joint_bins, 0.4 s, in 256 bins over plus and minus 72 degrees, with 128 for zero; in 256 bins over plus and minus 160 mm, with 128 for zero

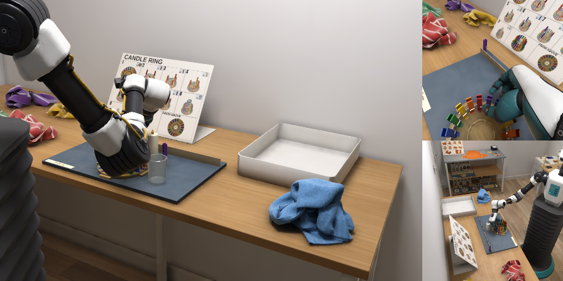R joints 10 31 100 54 -70 12, 493 -288 96, -4 48 -88, 100 5 -2, 13, tips 15 27 124, 15 67 126, 7 44 71, -10 41 62, -21 39 56. Torso joints 461. Base. Camera -810 -501 586, 93 -4 -36, -3 -100 3

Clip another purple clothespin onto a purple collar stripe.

140 119 128 113 115 134 14 128 131 127 128 125 127 127 128 129 128 127 130 128 128 131 128 128 128 128
